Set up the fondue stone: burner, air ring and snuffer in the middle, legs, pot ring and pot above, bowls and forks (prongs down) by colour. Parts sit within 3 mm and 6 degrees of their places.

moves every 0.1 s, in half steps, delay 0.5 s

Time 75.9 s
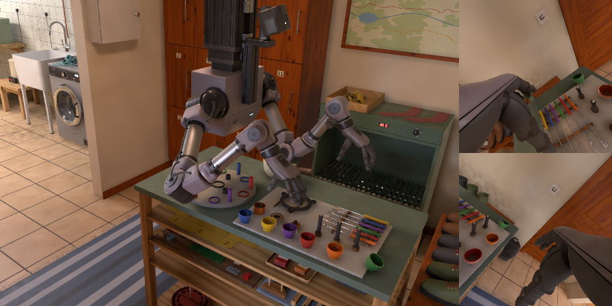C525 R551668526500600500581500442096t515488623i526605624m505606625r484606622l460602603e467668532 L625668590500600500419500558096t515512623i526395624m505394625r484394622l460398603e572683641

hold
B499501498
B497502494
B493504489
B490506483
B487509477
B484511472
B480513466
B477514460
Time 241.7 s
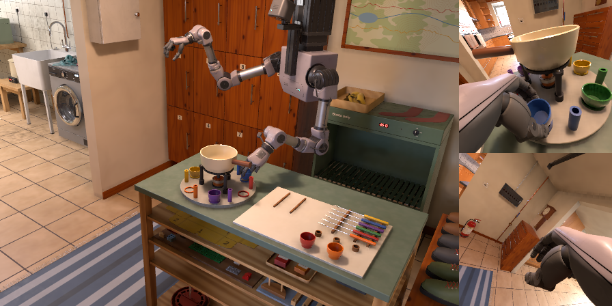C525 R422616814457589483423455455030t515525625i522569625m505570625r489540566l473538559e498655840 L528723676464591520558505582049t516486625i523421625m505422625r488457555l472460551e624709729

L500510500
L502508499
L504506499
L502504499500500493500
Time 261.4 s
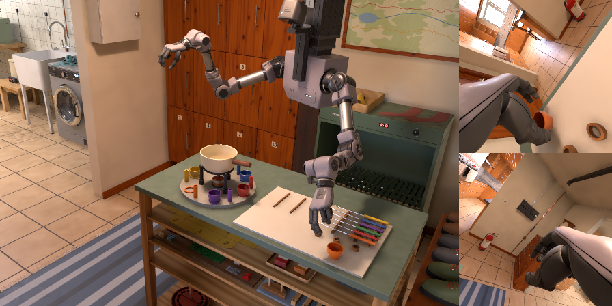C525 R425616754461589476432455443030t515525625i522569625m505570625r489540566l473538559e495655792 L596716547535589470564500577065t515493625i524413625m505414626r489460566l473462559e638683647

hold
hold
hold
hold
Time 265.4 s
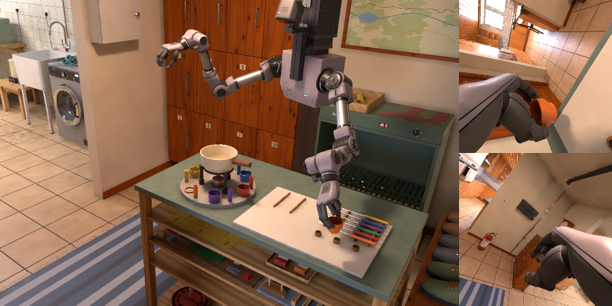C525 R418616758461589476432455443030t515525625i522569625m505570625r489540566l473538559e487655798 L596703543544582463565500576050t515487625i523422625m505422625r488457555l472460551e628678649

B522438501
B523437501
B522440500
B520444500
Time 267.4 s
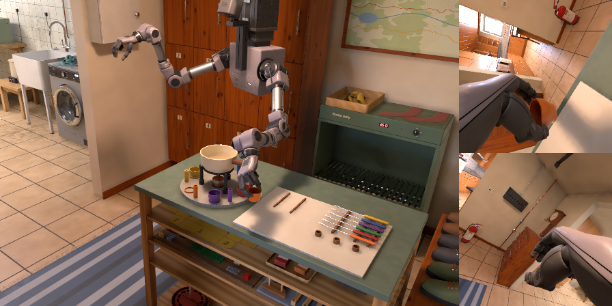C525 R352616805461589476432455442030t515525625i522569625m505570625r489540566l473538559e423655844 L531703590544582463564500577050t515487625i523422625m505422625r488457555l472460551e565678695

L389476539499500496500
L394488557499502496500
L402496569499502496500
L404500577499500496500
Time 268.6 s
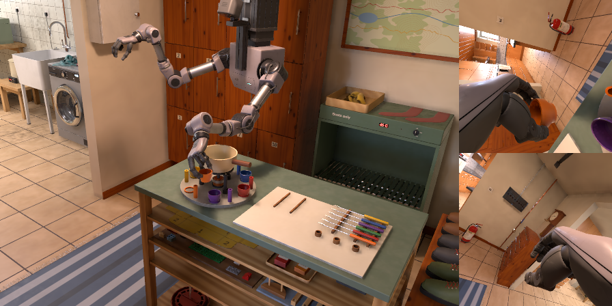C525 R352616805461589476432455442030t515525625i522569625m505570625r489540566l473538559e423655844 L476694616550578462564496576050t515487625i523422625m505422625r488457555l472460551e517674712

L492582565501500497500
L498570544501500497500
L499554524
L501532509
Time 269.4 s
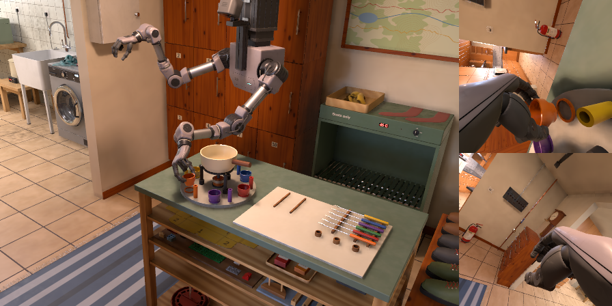C525 R352616805461589476432455442030t515525625i522569625m505570625r489540566l473538559e423655844 L461721647553576462565493576050t515487625i523422625m505422625r488457555l472460551e514686734

hold
hold
L501498497
hold
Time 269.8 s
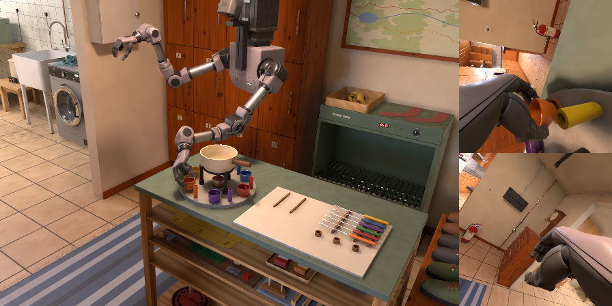C525 R352616805461589476432455442030t515525625i522569625m505570625r489540566l473538559e423655844 L461724648553576462565493576050t515487625i523422625m505422625r488457555l472460551e514686734

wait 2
L500502500
L499504498503500501500
L501506497
L501508497503500501500
L498510501
L496506501
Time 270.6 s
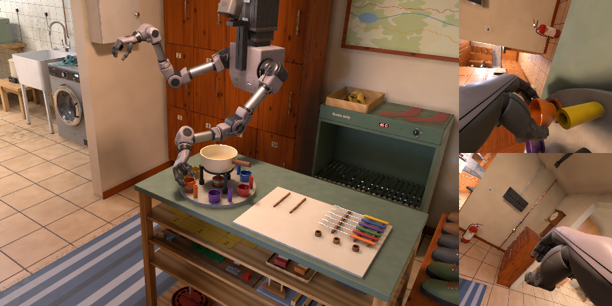C525 R352616805461589476432455442030t515525625i522569625m505570625r489540566l473538559e423655844 L461724647553576462565493576050t515487625i523422625m505422625r488457555l472460551e514686733

L496504501499500506500
L502502499500500514500
L509502499502500518500
L509502499503500515500
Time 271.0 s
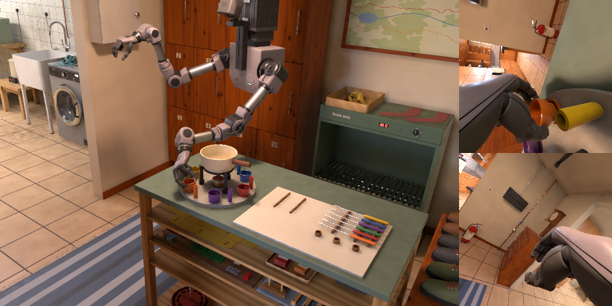C525 R352616805461589476432455442030t515525625i522569625m505570625r489540566l473538559e423655844 L461726647553577463565492576050t515487625i523422625m505422625r488457555l472460551e514686733

L504502499501500509500
hold
hold
hold
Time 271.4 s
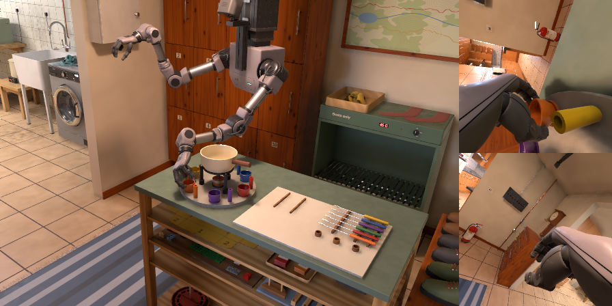C525 R352616805461589476432455442030t515525625i522569625m505570625r489540566l473538559e423655844 L461726647546581464565497576050t515487625i523422625m505422625r488457555l472460551e517688733

hold
Lt501490499i500504499m500504499
L500500500500498500500t501500500i500501500m500501500
Lt500501500i500499500m500499500
L500500500
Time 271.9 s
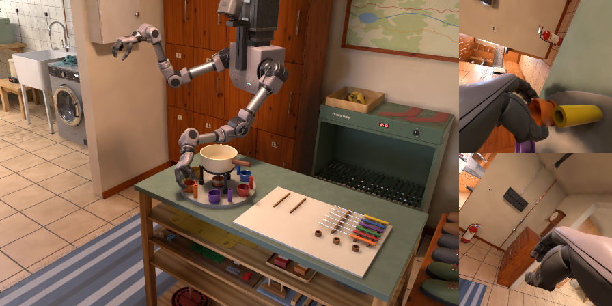C525 R352616805461589476432455442030t515525625i522569625m505570625r489540566l473538559e423655844 L461727647543583464565499576050t515487625i523422625m505422625r488457555l472460551e518689734

Lt499500500i500499500m500499500
Lt500501500i500499500m500499500
Lt500504500i500495500m500495500r500500501
Lt500505500i501494500m500494500r500502505l500501504
Lt500503500r500503506
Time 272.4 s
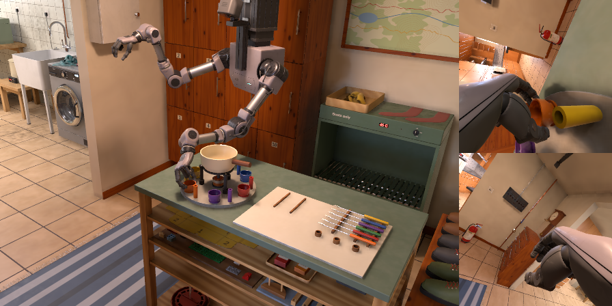C525 R352616805461589476432455442030t515525625i522569625m505570625r489540566l473538559e423655844 L461727647543583465564499577053t515489625i523421625m505421626r488457555l472460551e518689734

L500496500t500500499r500502507l500501504
L500476500t500499500r500501505l500501504
L499454496501502502500t500499500i500502500m500502500r500500504l500501505
L502438475506508506500t500496500i499506500m500506500
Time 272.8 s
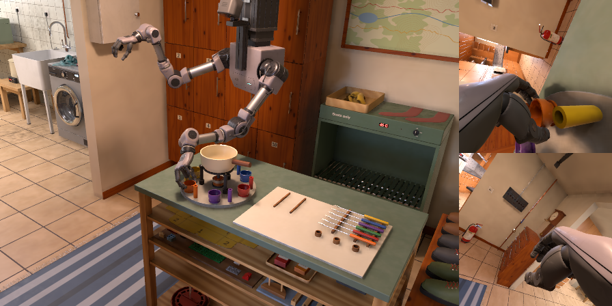C525 R352616805461589476432455442030t515525625i522569625m505570625r489540566l473538559e423655844 L461727647543583465564499577061t515493625i524417625m505416626r488458557l472460552e518689734

L508430450510514512500t500492500i499509500m500509500
L512424423515518519500t500489500i499510500m500510500
L520422406520522523500t500489500i499510500m500510500
L538432397522524526500t500490500i499510500m500511500
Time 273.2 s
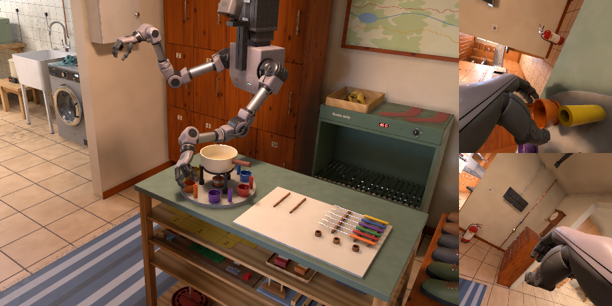C525 R352616805461589476432455442030t515525625i522569625m505570625r489540566l473538559e423655844 L461722646542583464565500576063t515493624i524415625m505415626r489460565l473462558e518689733

L560456401523526528500t500490500m500506500
L592488418523526528500t500491500i500505500m500506500
L612514441523526528500t500500499i500502500m500502500
L616532469522524526500t501495498i500506499m500506498r500500499l500500499
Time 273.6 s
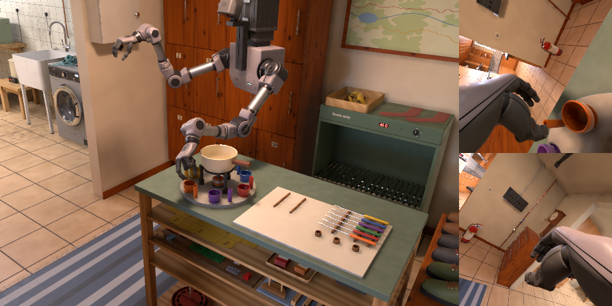C525 R352616805461589476432455442030t515525625i522569625m505570625r489540566l473538559e423655844 L463706631527591469574501567040t515482624i523427625m505427626r489460566l473462560e522683718

L601534487518520524500t500498500i500502500m500502500r500500501l500501500
L580530495514516517500t500498500m500502499r500500501
L555522497510510512500t500493499i500503499m500504499r500500498l500500498
L526512500t500500501i500499500m500499500r500500499l500499500
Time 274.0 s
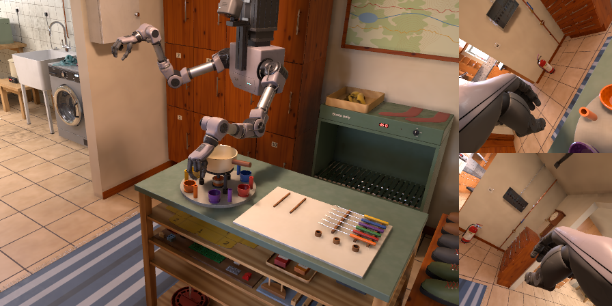C525 R352616805461589476432455442030t515525625i522569625m505570625r489540566l473538559e423655844 L481702614503598483585507551023t515472624i522434625m505435626r489460566l473462560e544677698

Lt500499500i500501500m500500501
Lt500503501i500498501m500497501r500500502l500500501
L500502500r500500501
hold
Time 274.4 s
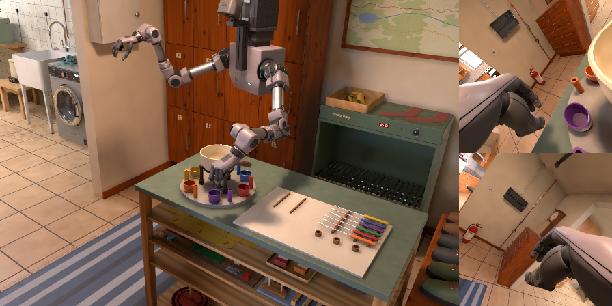C525 R352616805461589476432455442030t515525625i522569625m505570625r489540566l473538559e423655844 L497708613488599493590514542016t515469623i522437625m505439624r489460566l473463559e567675693

hold
hold
L501502502
hold
hold
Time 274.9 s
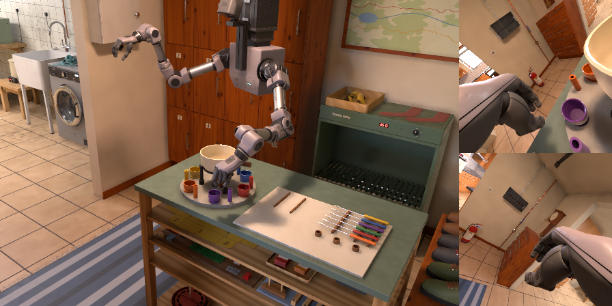C525 R352616805461589476432455442030t515525625i522569625m505570625r489540566l473538559e423655844 L499708613487599494590514542018t515470624i522437626m505436625r489460566l473462559e569675693

hold
B501503503
B503512513
B505524528
L503498493500502500500 B507536543
L502498496 B509546554
B510555563
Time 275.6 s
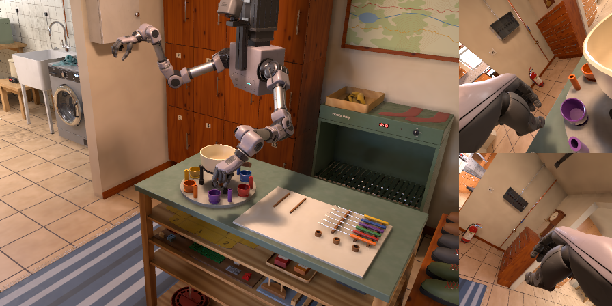C525 R352616805461589476432455442030t515525625i522569625m505570625r489540566l473538559e423655843 L499709613487599494590514542018t515470624i522437626m505436625r489460566l473462559e569675693

B511560569
B511562572
B511562573
B510557567
